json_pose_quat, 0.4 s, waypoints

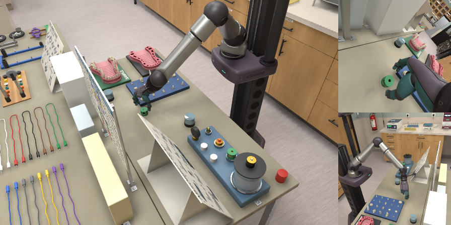R 605 77 57, 0 0 -100, 51 -86 0, 66, tips 15 6 124, 24 87 125, 6 87 125, -9 40 66, -21 39 60. Base. Camera 792 1080 923, -23 -70 -67, -94 35 -5
{"arm": {"position": [0.605, 0.077, 0.057], "rotation": [0.000, 0.965, 0.264, -0.001], "gripper": 0.066, "thumb": [0.015, 0.006, 0.124], "index": [0.024, 0.087, 0.125], "middle": [0.006, 0.087, 0.125], "ring": [-0.009, 0.040, 0.066], "little": [-0.021, 0.039, 0.060]}, "base": [0.000, 0.000, 0.000]}

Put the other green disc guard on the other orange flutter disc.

{"arm": {"position": [0.604, 0.077, 0.028], "gripper": 0.048, "thumb": [0.015, 0.016, 0.124], "index": [0.024, 0.078, 0.125], "middle": [0.006, 0.078, 0.125], "little": [-0.021, 0.039, 0.059]}}
